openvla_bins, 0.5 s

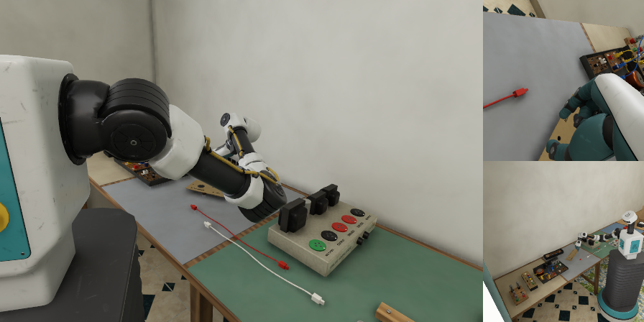R -92 62 973, -4 88 47, -98 -14 17, 18, tips 15 24 124, 15 70 125, 7 44 74, -10 40 66, -21 39 59. Base. Camera 522, 5 -93 -35

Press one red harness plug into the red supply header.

101 136 117 170 41 96 46 128 128 128 128 128 128 128 128 128 128 128 128 128 128 128 128 128 128
